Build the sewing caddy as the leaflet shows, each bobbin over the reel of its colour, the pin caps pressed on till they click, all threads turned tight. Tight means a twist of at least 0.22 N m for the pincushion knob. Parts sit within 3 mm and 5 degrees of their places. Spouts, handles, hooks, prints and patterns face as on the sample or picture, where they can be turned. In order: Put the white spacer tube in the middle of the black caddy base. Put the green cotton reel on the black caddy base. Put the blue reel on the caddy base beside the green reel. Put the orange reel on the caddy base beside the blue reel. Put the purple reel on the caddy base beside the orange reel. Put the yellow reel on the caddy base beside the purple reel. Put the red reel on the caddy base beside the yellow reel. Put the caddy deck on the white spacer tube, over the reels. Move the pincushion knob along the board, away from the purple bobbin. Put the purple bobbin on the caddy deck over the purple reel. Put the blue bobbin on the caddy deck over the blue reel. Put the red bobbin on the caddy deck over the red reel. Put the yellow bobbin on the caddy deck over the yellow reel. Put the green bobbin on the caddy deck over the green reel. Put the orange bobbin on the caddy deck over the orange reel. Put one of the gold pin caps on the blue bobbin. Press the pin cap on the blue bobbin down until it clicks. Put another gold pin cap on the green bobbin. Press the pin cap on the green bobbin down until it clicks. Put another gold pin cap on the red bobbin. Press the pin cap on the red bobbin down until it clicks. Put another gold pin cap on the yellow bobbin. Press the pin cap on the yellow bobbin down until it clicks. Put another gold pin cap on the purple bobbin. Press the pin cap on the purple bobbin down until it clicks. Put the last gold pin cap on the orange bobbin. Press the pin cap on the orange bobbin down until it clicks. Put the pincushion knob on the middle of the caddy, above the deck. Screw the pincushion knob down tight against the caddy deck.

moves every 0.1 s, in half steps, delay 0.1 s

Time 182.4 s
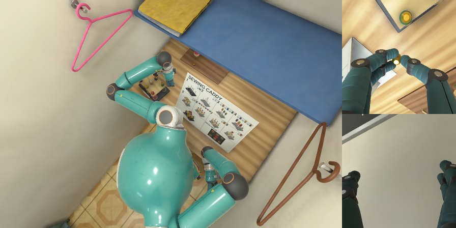C571 R522739210505501400535594503126t500425646i512574647m488574647e536674234 L466734374500600500490500600003t500510645i512491646m488488647e404693343

L400482462499466502500
L401486463499466502500
L408492468500470500500e484510394
L437512478500478500500
L469528488499488502500
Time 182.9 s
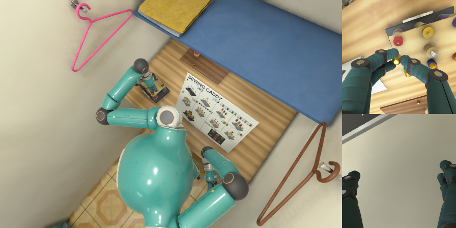C571 R522739210505501400535594503126t500425646i512574647m488574647e536674234 L440730364500600501461499592003t500510645i512491646m488488647e394693311

L491524496499496502500t500492497i500506498m500509496
hold
hold
hold
L499502502497500498500
